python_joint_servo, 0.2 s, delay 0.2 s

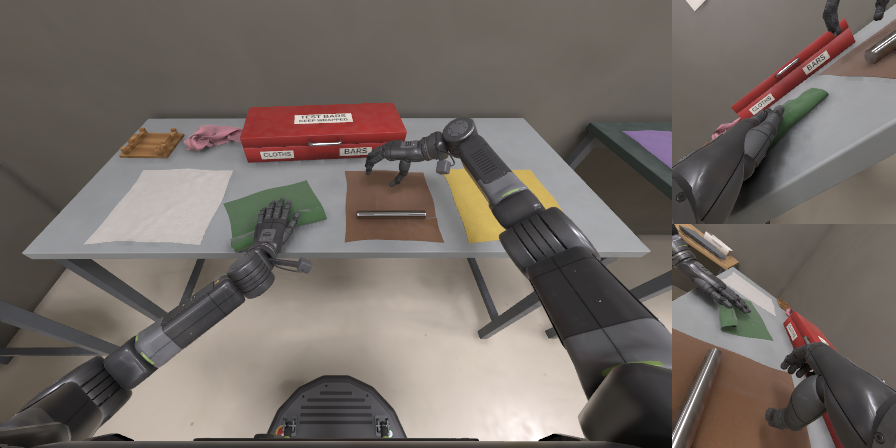R joints 67 21 -46 41 102 -68 -70, 650 -130 926, 11 33 -94, 32 88 34, 62, tips 15 8 124, 21 85 126, 4 85 125, -13 86 121, -27 88 109. L joints 20 33 -46 111 -16 -57 64, 504 142 826, 46 -5 -89, -89 0 -46, 30, tips 55 -104 74, 27 -144 97, 4 -154 102, -18 -145 97, -40 -123 85. Torso joints 309. Base. Head 0 49. Camera 84 0 1395, 64 0 -77, 0 -100 0
right.servo_j([1.170, 0.366, -0.797, 0.715, 1.773, -1.181, -1.228])
right.gripper.move(0.062)
right.move_thumb(0.015, 0.008, 0.124)
right.move_index(0.021, 0.085, 0.126)
right.move_middle(0.004, 0.085, 0.125)
right.move_ring(-0.013, 0.086, 0.121)
right.move_little(-0.027, 0.088, 0.109)
left.servo_j([0.346, 0.583, -0.805, 1.942, -0.280, -0.995, 1.109])
left.gripper.move(0.030)
left.move_thumb(0.055, -0.104, 0.074)
left.move_index(0.027, -0.144, 0.097)
left.move_middle(0.004, -0.154, 0.102)
left.move_ring(-0.018, -0.145, 0.097)
left.move_little(-0.040, -0.123, 0.085)
torso.move(0.309)
base.move(0.000, 0.000, 0.000)
head.move(0.000, 0.849)

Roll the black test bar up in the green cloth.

right.servo_j([1.171, 0.365, -0.797, 0.713, 1.773, -1.182, -1.229])
right.move_middle(0.004, 0.086, 0.125)
left.servo_j([0.352, 0.583, -0.806, 1.947, -0.270, -1.008, 1.099])
left.gripper.move(0.031)
left.move_thumb(0.056, -0.103, 0.075)
left.move_middle(0.005, -0.153, 0.102)
